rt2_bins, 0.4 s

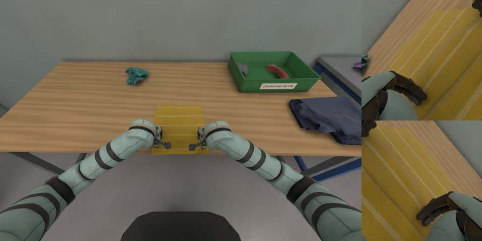R 446 -91 15, -9 -1 -100, 99 9 -9, 41, tips 13 13 104, 18 66 105, 3 66 105. L 451 97 17, -8 1 -100, -99 9 9, 40, tips 13 -13 105, 17 -66 105, 3 -66 105. Base. Head 0 43. Camera 151 0 542, 62 0 -78, 0 -100 0

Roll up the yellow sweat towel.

0 127 128 128 128 128 128 127 128 128 128 128 128 128 128 128 128 128 127 129 128 128 128 123 128 129 129 128 127 128 128 127 127 128 128 128 128 128
